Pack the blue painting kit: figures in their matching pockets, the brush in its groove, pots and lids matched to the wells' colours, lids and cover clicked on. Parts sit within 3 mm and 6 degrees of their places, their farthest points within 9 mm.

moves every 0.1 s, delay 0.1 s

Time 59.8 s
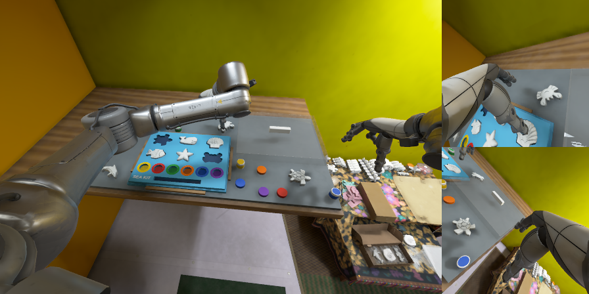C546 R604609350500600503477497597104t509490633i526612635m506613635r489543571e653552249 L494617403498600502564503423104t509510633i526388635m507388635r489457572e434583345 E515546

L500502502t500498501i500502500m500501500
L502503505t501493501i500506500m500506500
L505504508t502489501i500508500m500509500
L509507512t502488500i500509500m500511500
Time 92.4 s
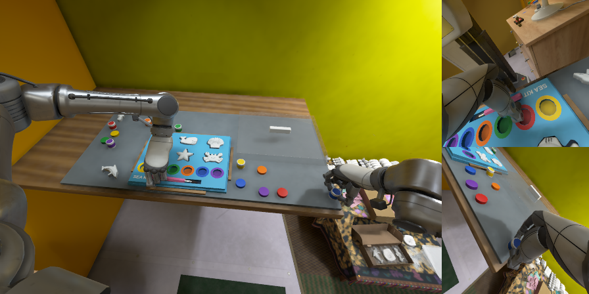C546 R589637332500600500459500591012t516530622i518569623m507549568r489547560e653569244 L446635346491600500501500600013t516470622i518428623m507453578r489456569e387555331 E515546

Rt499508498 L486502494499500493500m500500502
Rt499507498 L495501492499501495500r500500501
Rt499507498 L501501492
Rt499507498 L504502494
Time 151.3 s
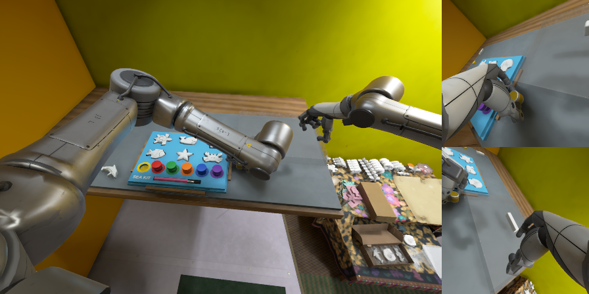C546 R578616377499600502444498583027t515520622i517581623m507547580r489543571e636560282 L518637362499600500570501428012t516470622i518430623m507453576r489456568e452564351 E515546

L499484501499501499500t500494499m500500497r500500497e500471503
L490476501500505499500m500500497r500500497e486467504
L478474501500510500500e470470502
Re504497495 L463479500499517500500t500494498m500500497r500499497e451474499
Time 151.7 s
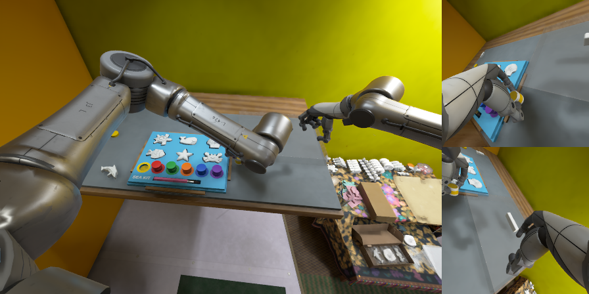C546 R578616377499600502444498583027t515520622i517581623m507547580r489543571e636560282 L513627361500600500564500423012t516469622i518430623m507453572r490456564e446552352 E515546

L453484500499522500500e438474494
L447492498499525500500t500494498m500499497r500499498e427479488
L448491499500525500500e424482481
L447494498500526500500t500494499m500499498r499499498e419488472
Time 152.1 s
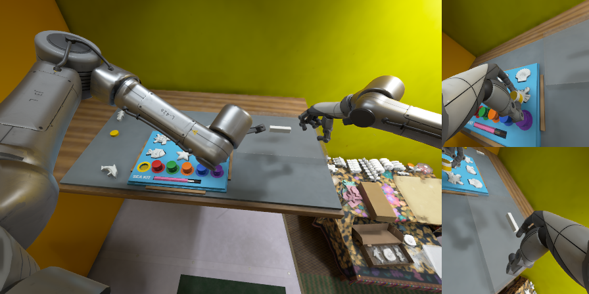C546 R578616377499600502444498583027t515520622i517581623m507547580r489543571e637560282 L493621361500600500534500406012t516469622i518430623m507452569r489455562e419544348 E515546

L447496498499526500500e419491462
L447497498499526500500e420487453
L446498499500525500500e428473446
L446500499500525500500e436467440
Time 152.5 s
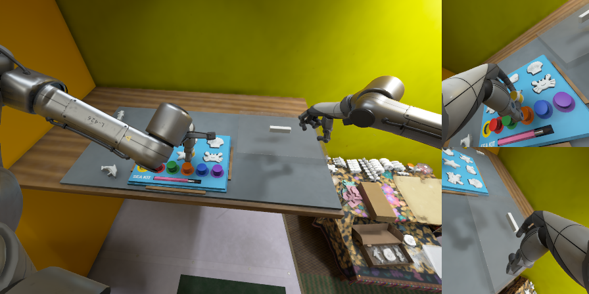C546 R578616377499600502444498583027t515520622i517581623m507547580r489543571e637560282 L471619359500600500497500400012t516469622i518430623m507452568r489454560e388538330 E515546

L447502498499526500500e442474434
L448505498499526500500e447483431
L448509499500525499500e458486434
L453515500500522499500
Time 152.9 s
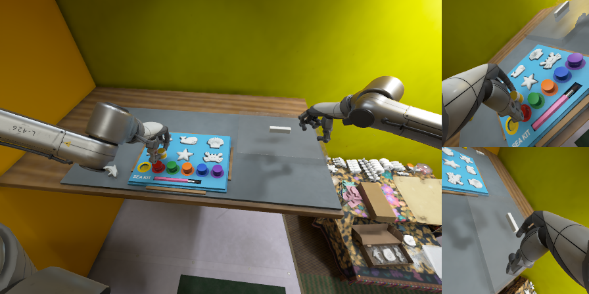C546 R578616378499600502444498583027t515520622i517581623m507547580r489543571e637560283 L449621358500600500460500408012t516469622i518430623m507452568r489454560e368530306 E515546

L460519500499519500500
L473522500499513500500
L486521501499507500500
L495514501
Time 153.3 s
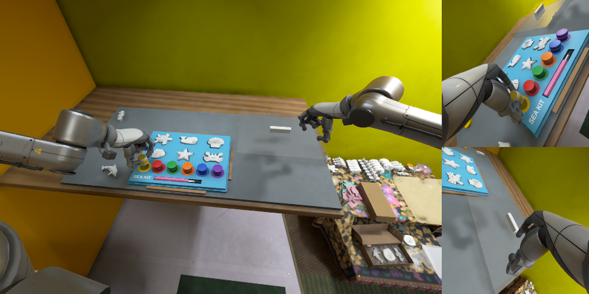C546 R578616378499600502444498583027t515520622i517581623m507547580r489543571e637560283 L436628358500600500442500419012t516469622i518430623m507452568r489454560e364530298 E515546

hold
hold
hold
hold
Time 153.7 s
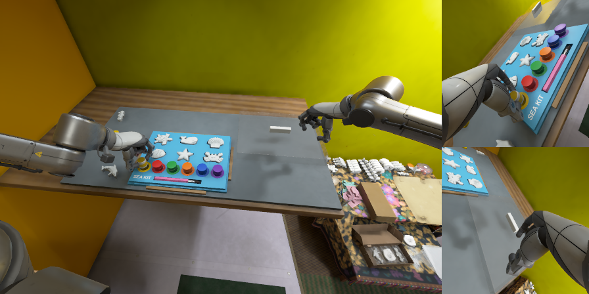C546 R578616378499600502444498583027t515520622i517581623m507547580r489543571e637560283 L436630358500600499442499419012t516469622i518430623m507452568r489454560e363530298 E515546

hold
L502500502
hold
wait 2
L501505501
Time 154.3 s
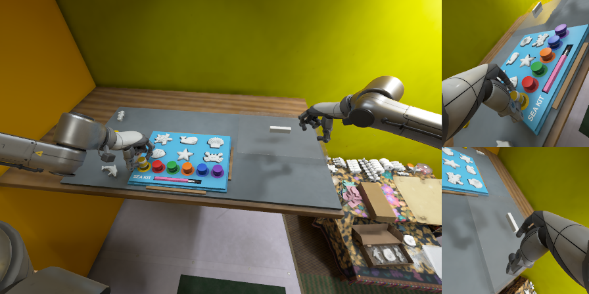C546 R578616378499600502444498583027t515520622i517581623m507547580r489543571e637560283 L436629358500600499442499419012t516469622i518430623m507452568r489454560e364530298 E515546

L500509501
L500511501
L501510501
L501508500
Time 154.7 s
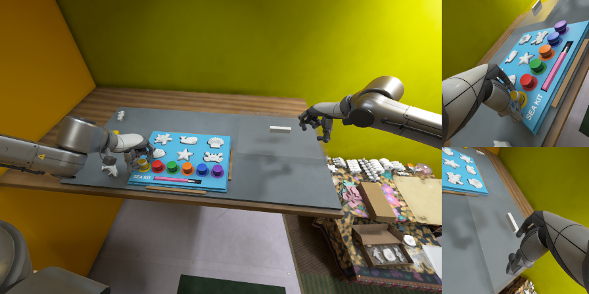C546 R578616378499600502444498583027t515520622i517581623m507547580r489543571e637560283 L436633358500600499442499419012t516469622i518430623m507452568r489454560e364532300 E515546

L501506500
hold
hold
hold
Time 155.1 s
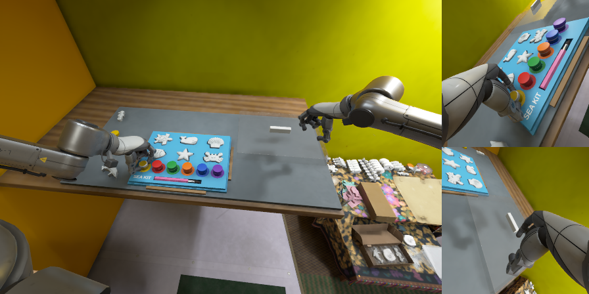C546 R578616378499600502444498583027t515520622i517581623m507547580r489543571e637560283 L436634358500600499442499419012t516469622i518430623m507452568r489454560e364533300 E515546

L500502501t500497499i500503499
Lt500499500i500501500
L501501501501500500500t500501500i500499500
L501500501t500501500
L501498501t500501500i500499500
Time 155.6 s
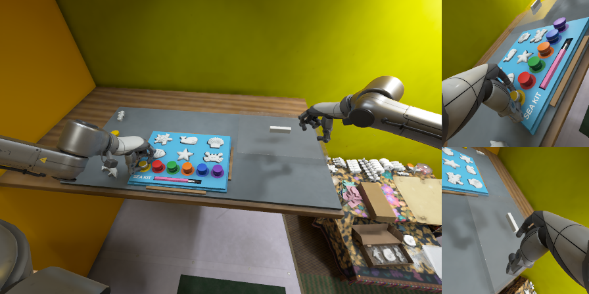C546 R578616378499600502444498583027t515520622i517581623m507547580r489543571e637560283 L436634358500600500442500419014t516471622i518429623m507452568r489454560e364533300 E515546

L501495502t500501500i500499500
L500486502t499505500i499495500m500500501r500500501
L498478504500499499500t499508500i499492500m500501506r500502505
L486481517500493499500t499508500i499492500m500502508r501503507
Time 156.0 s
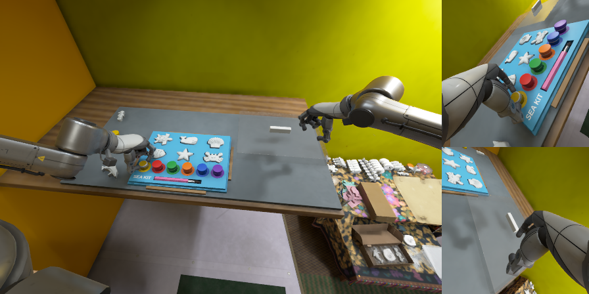C546 R578616377499600502444498583027t515520622i517581623m507547580r489543571e637560282 L436630358500600500442501419019t516474622i517425623m507452568r489454561e363530297 E515546

L473491531500487500500m500501508r501502507
L465499540500484500500m500500506r500500506
L463502543501483501500i500499500m499499504
L462504542501482501500r500500503
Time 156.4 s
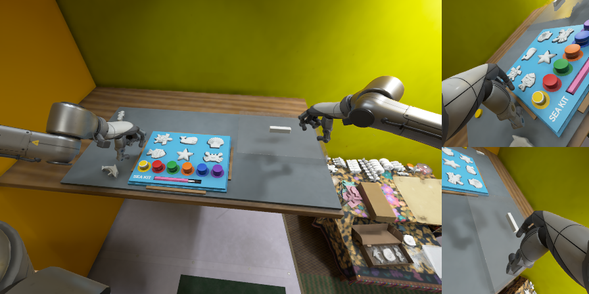C546 R578616378499600502444498583027t515520622i517581623m507547580r489543571e637560283 L424626371501600501458501409028t515480622i517419624m507454578r489457569e363529297 E515546

L462505541501482501500m500500502e502499504
L462505542501482500500m500500501e504499507
L463507542501482500500
L463509541501482501500
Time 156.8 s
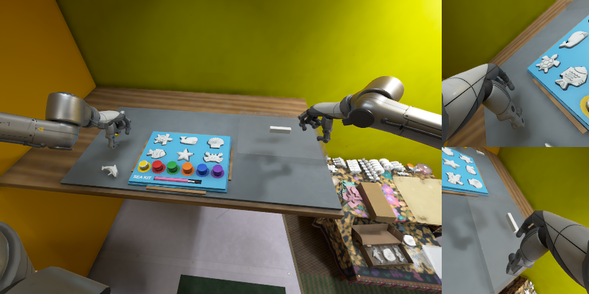C546 R578616378499600502444498583027t515520622i517581623m507547580r489543571e637560283 L408627388501600501483502402028t515480622i517419624m507453580r489457571e366530303 E515546

L466510539501484501500
L472511532501487501500
L480512524500490501500
L489508513500494501500
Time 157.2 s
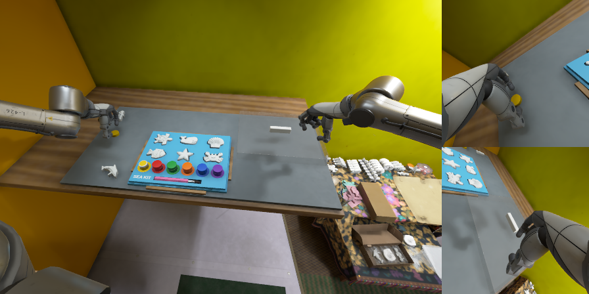C546 R578616377499600502444498583027t515520622i517581623m507547580r489543571e637560282 L395631402501600502504502400028t515480622i517419624m506453580r489457571e370534310 E515546

L497504505
hold
hold
L501509501i500502500
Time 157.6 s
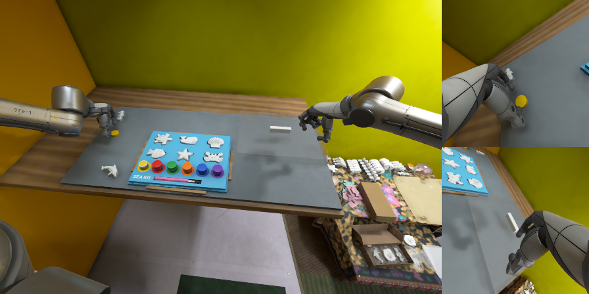C546 R578616377499600502444498583027t515520622i517581623m507547580r489543571e637560282 L393632404500600502507502400028t515480622i517419624m506453580r489457571e370535311 E515546

L501516501t501496500i501505500
L501517501500500501500
L500513501i501505500
L501510501t501496500i500505500
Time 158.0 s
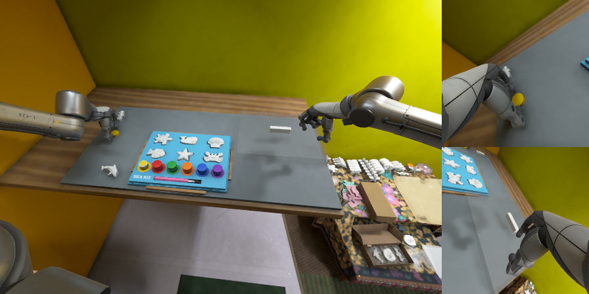C546 R578616377499600502444498583027t515520622i517581623m507547580r489543571e637560282 L393638404500600502507502400023t515477622i517423623m506453580r489457571e371539312 E515546

L501508501t501496500i500505500
Lt500496500i500505500
Lt501496500i501505500
Lt500499500i500502500
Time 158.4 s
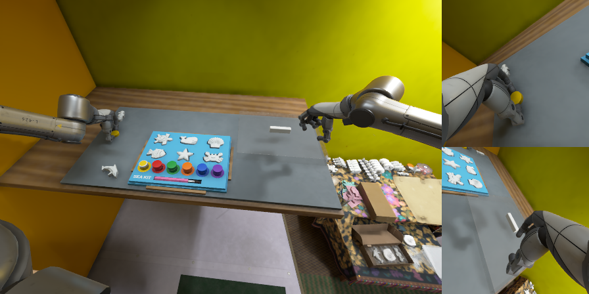C546 R578616378499600502444498583027t515520622i517581623m507547580r489543571e637560283 L393639405500600502507502400017t516474622i518428624m506453580r489457571e371540313 E515546

Lt500498500i500502499r500500499
Lt500495499i500505498m500500497r500500497
L501505501t500494499i501505498
L501503501t500494500i501505499m500500496r500500497
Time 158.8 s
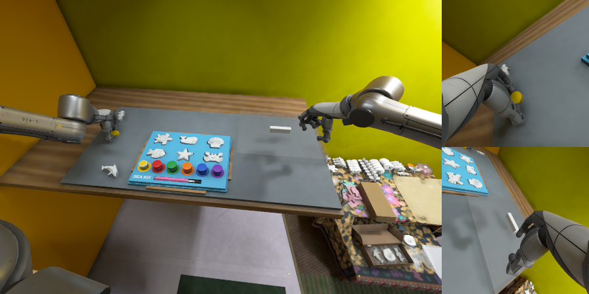C546 R578616378499600502444498583027t515520622i517581623m507547580r489543571e637560283 L393639405500600502507502400016t516474621i518429623m507453578r489457569e371540313 E515546

L503495499500501500500t500495500m500500497r500500497
L506487496500502500500t500495500m500500497r500500497
L516482484500507500500t500494499i500506498m500500497r500500497
L527483471500512500500
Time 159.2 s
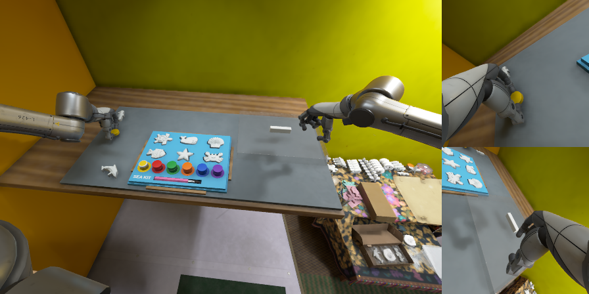C546 R578616377499600502444498583027t515520622i517581623m507547580r489543571e637560282 L396635401500600502503502400016t516473622i518429623m507453574r489457565e369536309 E515546

L536486464500516500500m500500497r500499497e486482472
L539489461499518500500e488483474
L541491460499519500500t500494499m500500497r500499497
L541493459499519499500
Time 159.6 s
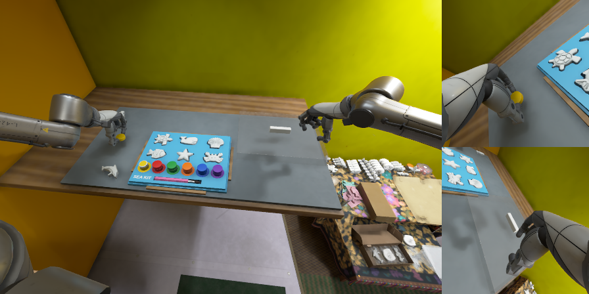C546 R578616378499600502444498583027t515520622i517581623m507547580r489543571e637560283 L411629385500600503478503402016t516473622i518429623m507453571r489456562e365531302 E515546

L541494458499518499500t500494499m500499498r500499498
L541495459499518499500
L540497461499518500500
L536500464499517500500t500494499m500499499r500498500
